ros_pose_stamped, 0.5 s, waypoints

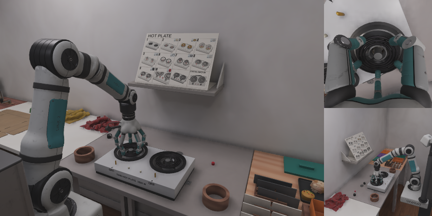R 524 14 87, 0 0 -100, 100 -1 0, 95, tips 0 -57 147, 52 -17 146, 32 44 147, -32 44 147, -52 -17 147. Base. Camera -232 -540 609, 84 43 -33, 45 -89 -1
pose: {position: {x: 0.5236, y: 0.0141, z: 0.0871}, orientation: {x: 0.710, y: 0.704, z: 0.000, w: 0.002}}
gripper: {position: 0.0948}
thumb: {thumb_x: 0.0000, thumb_y: -0.0574, thumb_z: 0.1466}
index: {index_x: 0.0518, index_y: -0.0173, index_z: 0.1464}
middle: {middle_x: 0.0319, middle_y: 0.0440, middle_z: 0.1465}
ring: {ring_x: -0.0323, ring_y: 0.0439, ring_z: 0.1467}
little: {little_x: -0.0519, little_y: -0.0172, little_z: 0.1466}
base: {forward: 0.0000, left: 0.0000, turn_left: 0.000}

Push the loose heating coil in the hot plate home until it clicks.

pose: {position: {x: 0.5235, y: 0.0136, z: 0.0782}, orientation: {x: 0.710, y: 0.704, z: 0.000, w: 0.001}}
gripper: {position: 0.1004}
thumb: {thumb_x: 0.0000, thumb_y: -0.0565, thumb_z: 0.1466}
index: {index_x: 0.0556, index_y: -0.0176, index_z: 0.1465}
middle: {middle_x: 0.0341, middle_y: 0.0474, middle_z: 0.1463}
ring: {ring_x: -0.0347, ring_y: 0.0483, ring_z: 0.1467}
little: {little_x: -0.0554, little_y: -0.0175, little_z: 0.1466}
